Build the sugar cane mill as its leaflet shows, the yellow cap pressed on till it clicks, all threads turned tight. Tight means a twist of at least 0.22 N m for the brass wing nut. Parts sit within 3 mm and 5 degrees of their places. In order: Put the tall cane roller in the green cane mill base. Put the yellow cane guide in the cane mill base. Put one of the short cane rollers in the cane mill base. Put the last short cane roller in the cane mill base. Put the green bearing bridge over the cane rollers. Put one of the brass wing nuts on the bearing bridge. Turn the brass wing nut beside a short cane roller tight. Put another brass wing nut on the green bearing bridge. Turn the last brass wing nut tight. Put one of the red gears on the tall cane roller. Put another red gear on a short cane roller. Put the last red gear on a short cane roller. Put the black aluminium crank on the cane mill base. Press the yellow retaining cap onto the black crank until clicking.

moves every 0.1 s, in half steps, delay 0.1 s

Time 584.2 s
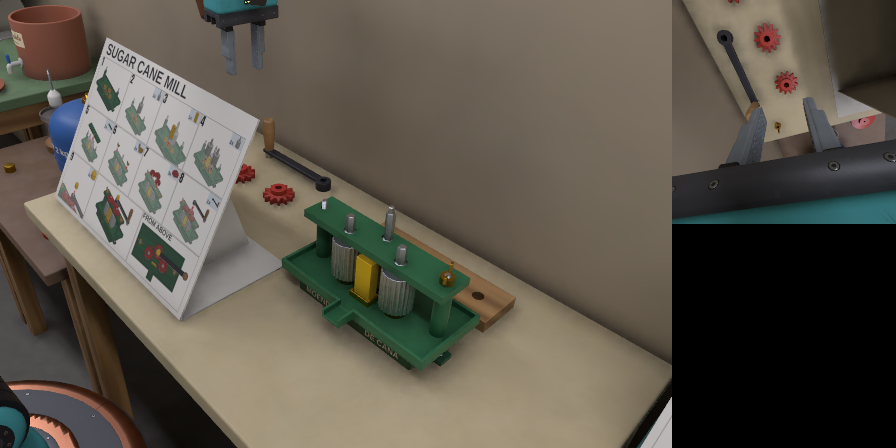C535 R465593496500600500423500436041

B493550500
B493543500
B494536500
B496529500
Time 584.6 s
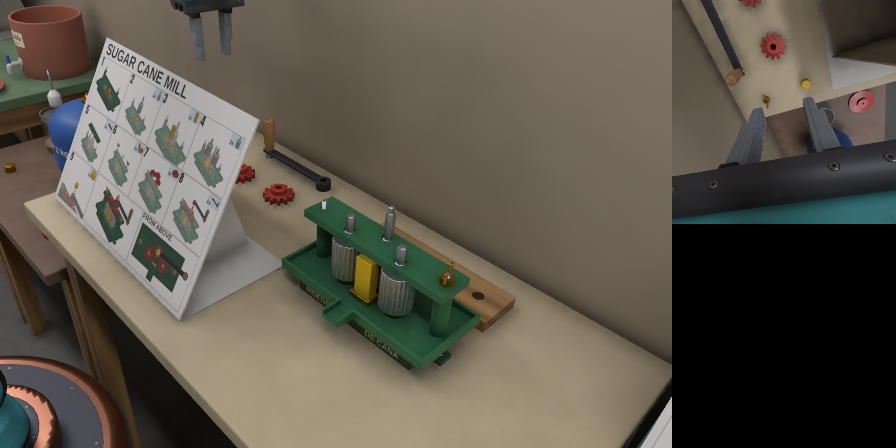C535 R451593510500600500423500436041

B497521500
B498513500
hold
hold
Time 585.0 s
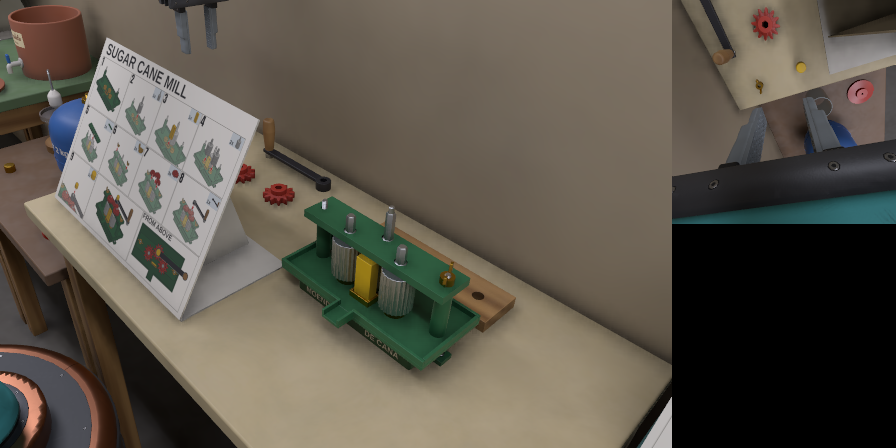C535 R445593516500600500423500436041

hold
hold
R502516507
R507536516
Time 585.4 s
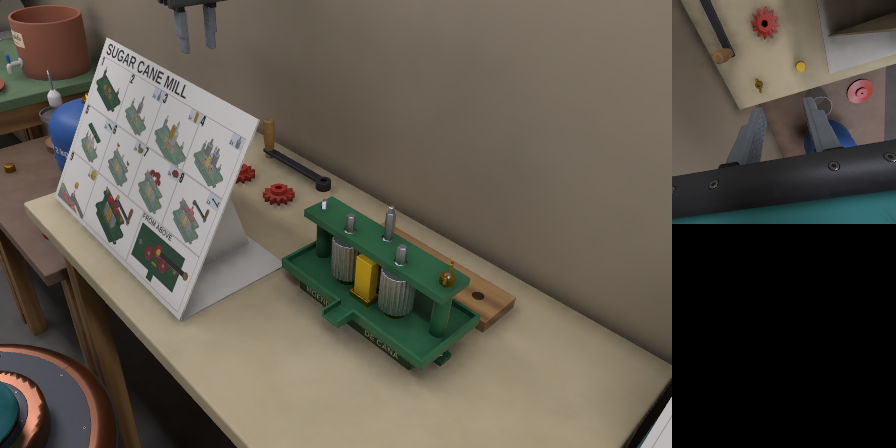C535 R445593516500600500423500436041

R516570531
R521594543500498500500
R525614552
R525622557
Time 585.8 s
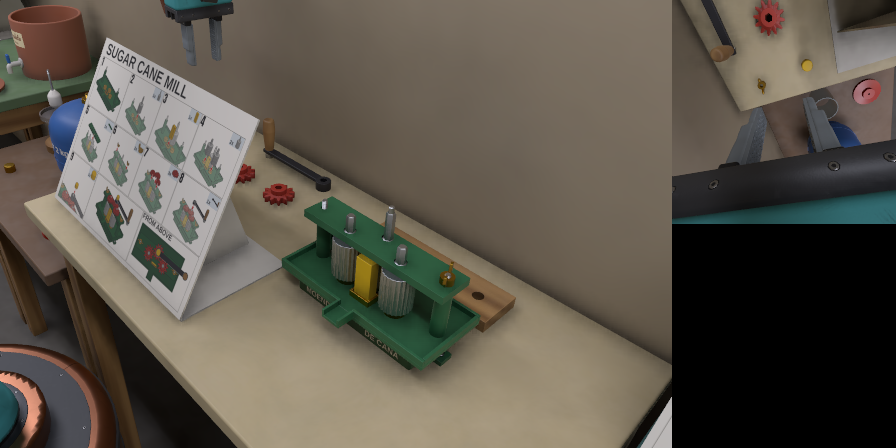C535 R448604521500600500423500436041

R525626557
R525626555501498498500
R521624546
R517618535
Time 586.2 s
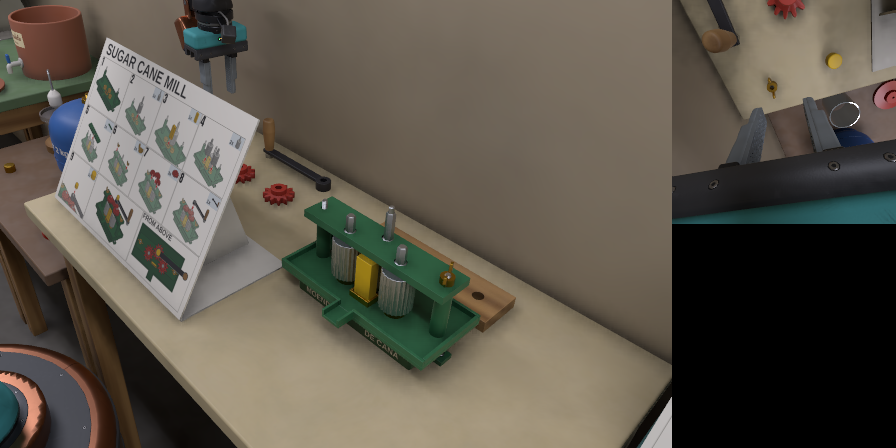C535 R452624530500600500424500435041

R509598521
R505576510
R500544503
R500522500
